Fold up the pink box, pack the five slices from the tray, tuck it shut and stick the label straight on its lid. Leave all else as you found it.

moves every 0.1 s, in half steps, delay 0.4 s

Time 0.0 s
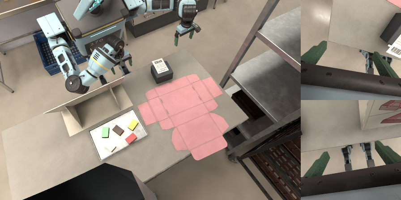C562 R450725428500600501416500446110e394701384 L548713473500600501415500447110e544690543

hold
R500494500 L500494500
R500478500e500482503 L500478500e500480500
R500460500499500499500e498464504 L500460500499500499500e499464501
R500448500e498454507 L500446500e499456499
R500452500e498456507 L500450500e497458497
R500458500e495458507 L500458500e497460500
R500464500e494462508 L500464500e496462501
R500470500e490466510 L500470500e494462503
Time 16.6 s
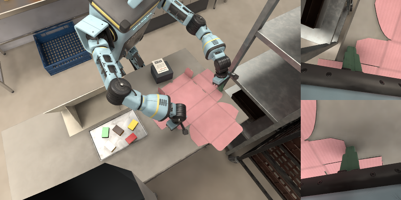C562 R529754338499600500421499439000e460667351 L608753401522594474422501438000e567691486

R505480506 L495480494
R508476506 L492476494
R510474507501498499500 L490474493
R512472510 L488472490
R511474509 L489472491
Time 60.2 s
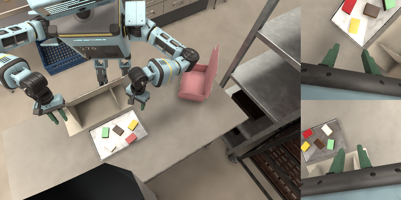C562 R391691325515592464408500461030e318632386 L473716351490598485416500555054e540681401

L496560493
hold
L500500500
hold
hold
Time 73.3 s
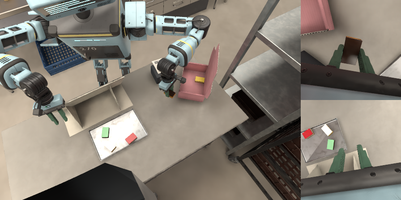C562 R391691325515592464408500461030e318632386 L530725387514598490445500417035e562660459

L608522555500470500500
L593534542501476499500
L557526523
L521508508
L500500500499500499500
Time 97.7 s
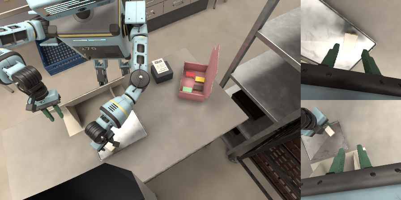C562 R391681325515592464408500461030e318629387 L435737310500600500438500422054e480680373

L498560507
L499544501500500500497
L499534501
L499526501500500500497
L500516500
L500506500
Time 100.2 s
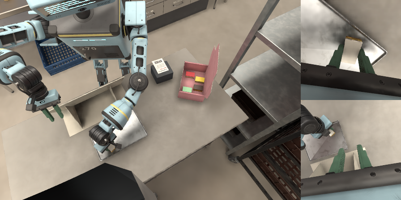C562 R391681325515592464408500461030e318629387 L435751312500600501439500421035e478688375

L596478580e631504545
L601480583e627500555
L604478583e621494563
L604480586e613492572
L604478586e607486581
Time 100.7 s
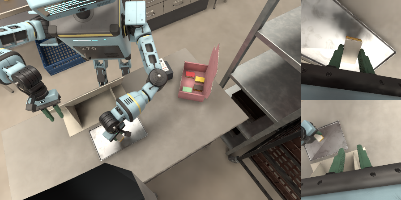C562 R391681325515592464408500461030e318629387 L455738329500600499439499421035e509686380

L606480588e601478589
L606480588
L604478586
L604480586
L604478586
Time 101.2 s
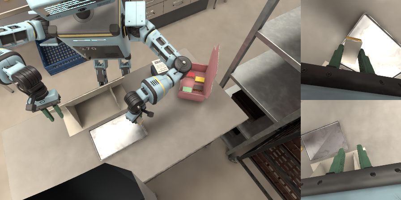C562 R391681325515592464408500461030e318629387 L480734350500600499439500421035e539682400

L606478585
L606478585
L603482588500496500500
L601486589500492500500
L600492590501482499500
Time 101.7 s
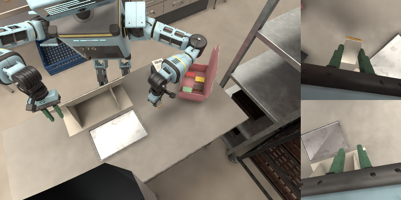C562 R391681325515592464408500461030e318629387 L511727375500600500439500421035e558672432

L597498593501470499500e484442627
L595502594500464500500e473450623
L595504594500464500500e464454612
L588516590500466500500e463460589
L578532578500468500500e469474564
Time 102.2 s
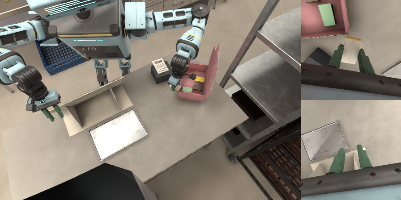C562 R391681325515592464408500461030e318629387 L535725397500600500450500413035e560655468

L550530552501480499500e482488536
L523514522501492499500
hold
hold
hold
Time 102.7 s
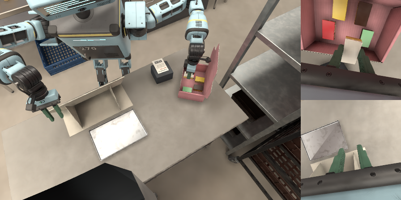C562 R391681325515592464408500461030e318629387 L556730418500600500476500403035e552646490

hold
L500540497
L502578496
L502586496
L501574499
L500552500e511518482
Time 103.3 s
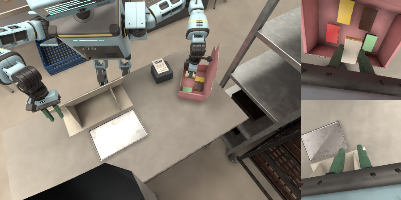C562 R391681325515592464408500461030e318629387 L557731418500600500477500403035e553646488

L500530500
L500512500
R500500500
hold
hold
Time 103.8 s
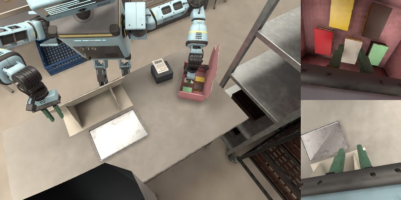C562 R391681325515592464408500461030e318629387 L557750418500600500477500403035e556651481

L500500500500500500512
hold
hold
hold
R477496499501492501505 L500468500
R435490495503476506500e455510519 L500414500
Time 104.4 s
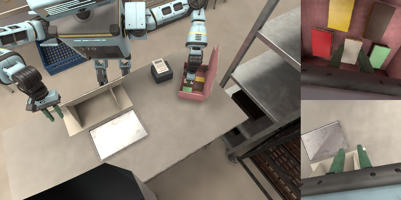C562 R391681325515592464408500461030e318629387 L557751418500600500477500403047e557651481

R403486492503466506505e438514530 L498378510499506499500
R394484492503464506500e439516532 L498372527499516499500
R396484493502462509505 L499384552497530494500e444468584
R398482493502462509500 L504402581496548490500e421470606
R420488495504470507500 L503432577498548491500
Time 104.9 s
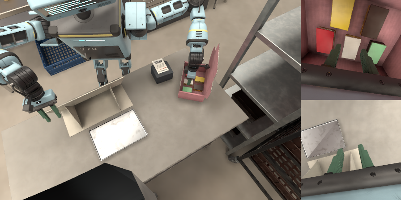C562 R380679323517593467415498448040e310631391 L557736418501600499475500403047e553647488

R460494498 L500468541499526496500
hold
hold
hold
hold
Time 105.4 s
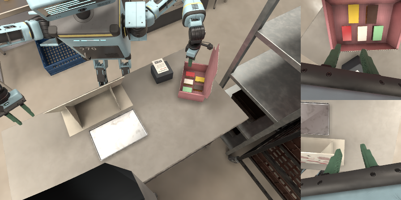C562 R358676322520595475432495427045e300635397 L557714433506600495447499415047e537640509

L499498501
R500498500 L501498501
R500498500 L501498501
hold
hold
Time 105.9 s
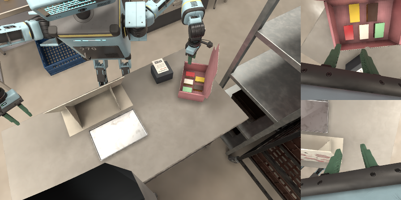C562 R358676322519595475432495427045e300635397 L557714433506600496446499416047e537640509

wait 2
L499500499
L497500497 B500500501
L497500494500502500500 B500500502
L499500493 B500501503
L499500493 B500501504
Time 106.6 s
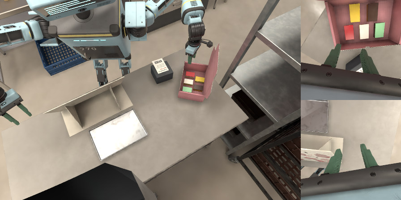C562 R358676322519595475432495427045e300635397 L557714433506600496446499416047e537640509

L498500491500502500500 B500501505
L495500488 B500501506
L493500487500502500500 B500501506
L493500487500504500500 B500501507
L494500484 B500501508
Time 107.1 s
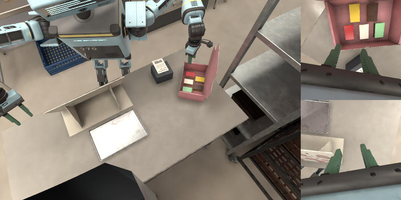C562 R360676321520595475433495426045e301635395 L557714433506600496446499416047e538640509

L492500483500504500500 B500501509
L492500483500504500500 B500502509
L492500480500504500500 B501502510
L491500478500504500500 B501502511
L490500477500504500500 B500502512
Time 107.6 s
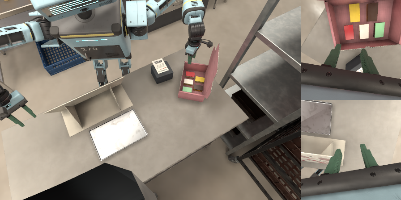C562 R365676320520595476435495424045e304635392 L557714433506600496446500416047e540640509

L488500475500506500500e518510484 B500502512
L488500475500506500500e519512482 B500502513
L488500473500506500500 B500502514
L487500471500506500500 B500502515
L486500470500506500500 B501502515
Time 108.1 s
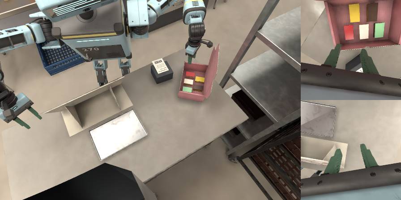C562 R373676318521595477438495421045e308635387 L557714433506600496446500416047e544641510

L486500470500506500500 B501503516
L486500467500506500500 B500503516
L487500466500508500500 B500503517
L484500465499508501500 B500503518
L483500464499506501500 B500503519
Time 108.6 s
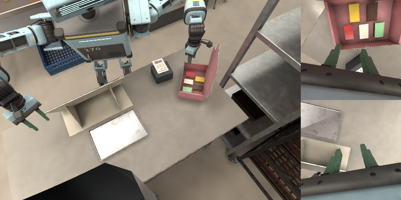C562 R383676315523595478443495418045e314635381 L557714433506600496446500416047e548643511

L482502462500508500500 B500503519
L483500461500508500500 B501503519
L483500461500508500500 B501503520
L483500458500508500500 B501504521
L482500460500508500500 B500504521
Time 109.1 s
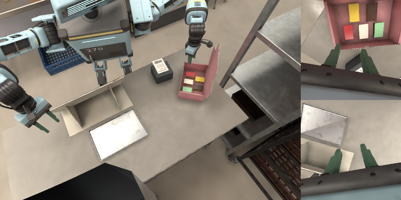C562 R394676313524595479448495415045e322635375 L557714433506600496446499416047e553645512

L482500460500508500500 B500504521
L480500458500510500500 B500503522
L479500457500510500500 B501503523
L479500454500508500500 B501504523
L479500454500510500500 B500504523
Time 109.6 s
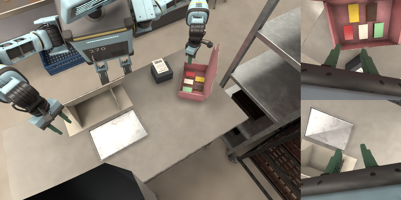C562 R410676312526595482456495411045e332635367 L557714433506600496446500416047e559650512

L481502455500510500500 B500504524
L478500455499510499500 B500504524
L478500452500510500500 B501504524
L478500452500510500500 B501504524
L479500451500510500500 B501504525
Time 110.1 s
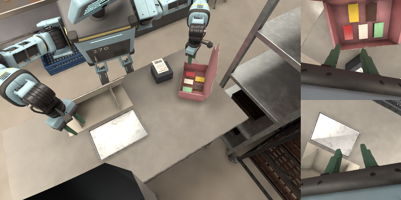C562 R426676312527595484464495407045e343635360 L557714433506600496446500416047e565658511

L478500452500510500500 B500504525
L478500452500510500500 B500504525
L476500451500510500500 B500504525
L476500451500510500500e512522442 B501504526
L476500451500510500500 B501505526
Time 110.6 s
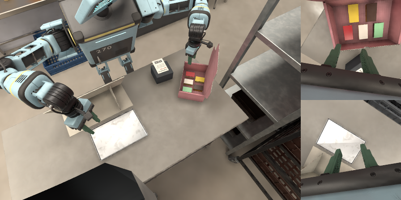C562 R441676313528595486472495404045e355635354 L557714432506600496445500416047e569667510

L478500450500510500500 B501505526
L476502451499510501500 B500504525
L476500451499510501500 B500504525
L476500451500510500500 B500504526
L478500450499510499500 B501504526
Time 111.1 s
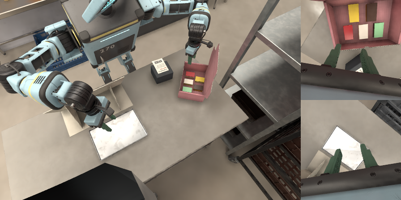C562 R458676316530595489481495402045e369635348 L557714432506600496446500416047e571674508

L478500450499510499500 B501504526
L476500451500510500500 B500504525
L476500451500510500500 B500504525
L476500454500512500500 B501505525
L478500452500510500500 B501505525
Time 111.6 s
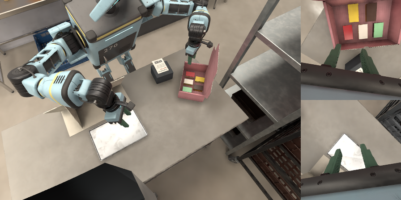C562 R476676321531595492491495401045e383635344 L557714432506600495446499416047e571679507

L479502451500510500500 B500504525
L478500452500510500500 B500504525
L476498454500510500500 B500504525
L479498454500510500500 B501504524
L479502454500510500500 B501504524
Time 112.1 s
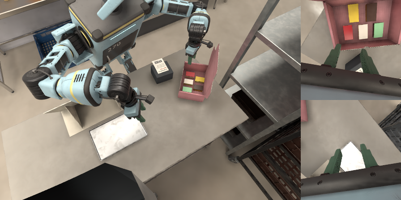C562 R493676327531595495501495400045e398635342 L557714432506600496445499416047e570682507

L479502454500510500500 B501504523
L478500455500510500500e497496456 B500504523
L479498457499508499500 B500504523
L479498457499508499500 B500503523
R500500500 L482500457500508500500 B500503522
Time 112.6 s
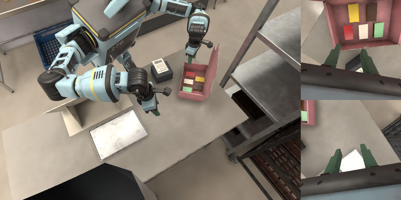C562 R506676334531595498509495401045e411635340 L557714432506600496445500416047e568683506

L480500458500510500500 B501504521
L482500460499510501500 B501504521
L483500461499508501500 B500503521
L482500462500508500500 B500503520
L480500461500508500500 B500503519
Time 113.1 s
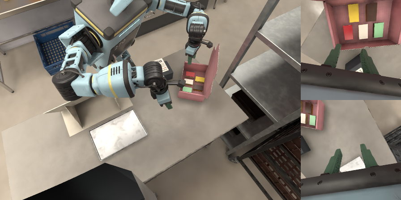C562 R520676342532595501518495402045e424635340 L557714432506600496445500416047e566682507

L483500464500508500500 B501503519
L484500465500506500500 B501503519
L486500467500506500500 B500503518
L486500467500508500500 B500503517
L484500468499508499500 B500503516
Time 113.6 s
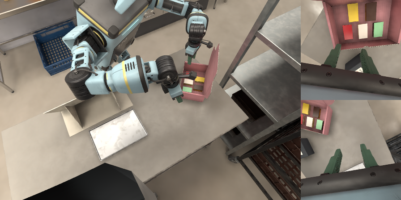C562 R529676349532595503524495403045e435635341 L557714432505600496445499416047e563682507

L486500470499506499500 B501503516
L487500471500506500500 B501502515
L488500473500506500500 B500502514
L487500471500506500500 B500502514
L487500474500504500500 B500502513
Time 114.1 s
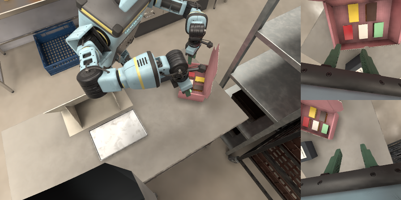C562 R539676358531595505531495405045e445635342 L557714432506600495445499416047e561682508

L490500477500504500500e496490481 B500502512
L491500478500504500500 B500502512
L492498480500504500500 B500502511
L491500481500504500500 B500502510
L491500481500504500500 B501502509
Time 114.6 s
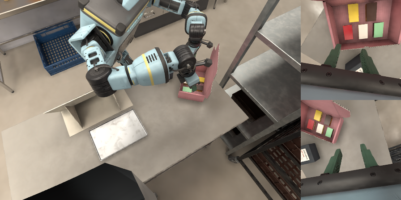C562 R546676364531595506536495407045e453635344 L557714432506600496445500416047e558681508

L494500484500504500500 B501501509
L495500486 B500501508
L493500487500502500500 B500501507
L492500488499504499500 B500501506
L496500490 B500501505
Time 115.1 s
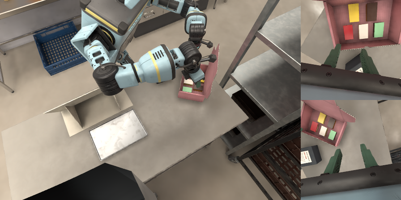C562 R551676368531595508539495408045e458635345 L557714432506600496445500416047e557680509

L498500491 B500501504
L496500493 B500501503
L497500494 B500500503
L499500496500502500500
hold
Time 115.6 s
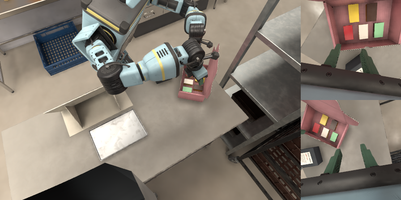C562 R553676371531595508541495409045e461635346 L557714432506600495446499416047e556679509

hold
hold
R503530503497484503500 L519484529497524494500e517472539
R504562504494466505500 L537468555495546491500e525460575
R508576506493460507500 L547462568495554488500
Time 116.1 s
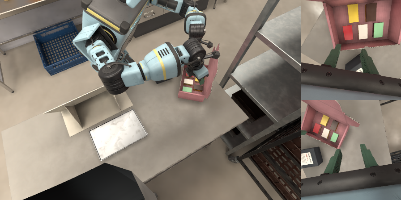C562 R553676371531595508541495409045e462635346 L557714432506600495445500416047e555679509

R511568506494460505500 L545464567495556488500
R515560502494460505500 L544464565496556490500
R526546498493460507500 L544464560496556490497
R535532497494460511500 L548468549496556493500
R545518496495460513500 L557474532499556496500
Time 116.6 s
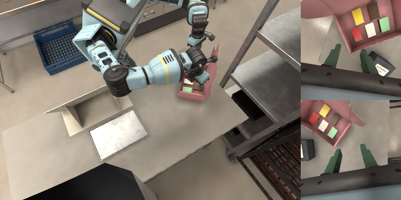C562 R555690373524596511564493424045e467641346 L565707445511599488418502442047e559673526

R554506494495462513500e576506558 L566482510506554503500
R557500491495462510500e577502568 L570488493512552508500
R548498491497468508500 L560492485511544509500
R539500492497476508500 L550494484510536507500
R537494493495478507500 L545494483508532506500
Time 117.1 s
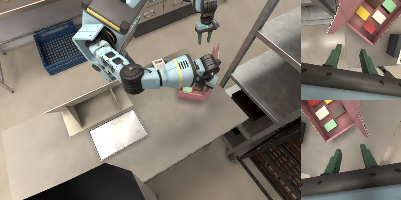C562 R566697371508599513590498456045e482646356 L582699455505598483400504495044e560669537

R528498495496482504500 L534498487507524505500
R513500499499492501500 L519500494504512502500
hold
hold
hold
